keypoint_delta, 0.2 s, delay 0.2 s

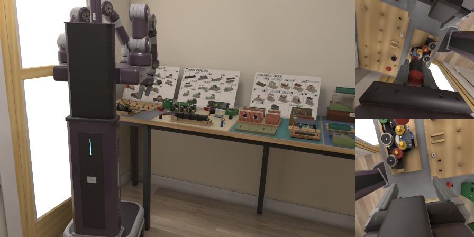R -211 394 2014, -28 95 12, 37 0 93, 94. L -323 304 2065, -1 100 -1, -26 -1 -97, 30. Base. Camera 507, 1 26 97, 100 -3 0

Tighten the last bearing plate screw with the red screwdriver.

R500500500498500496502500504 L501507501482500524520499478 B500500500
